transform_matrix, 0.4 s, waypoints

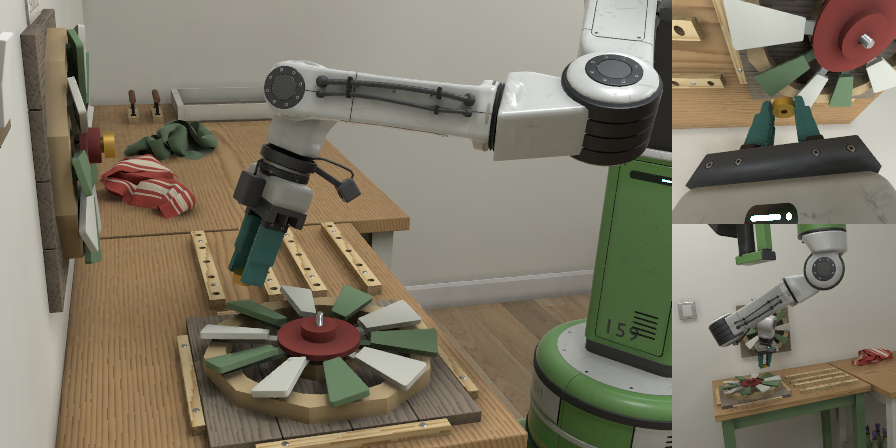R 819 -214 103, 34 -14 -93, 38 92 0, 30. Base. Camera 1448 436 483, -73 -60 -33, -64 77 2
matrix: -0.860 0.381 0.341 0.819 0.353 0.925 -0.144 -0.214 -0.370 -0.003 -0.929 0.103; gripper: 0.030
base: 0.000 0.000 0.000

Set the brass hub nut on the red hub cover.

matrix: -0.903 0.235 0.359 0.807 0.219 0.972 -0.084 -0.116 -0.368 0.003 -0.930 0.105; gripper: 0.010
base: 0.000 0.000 0.001
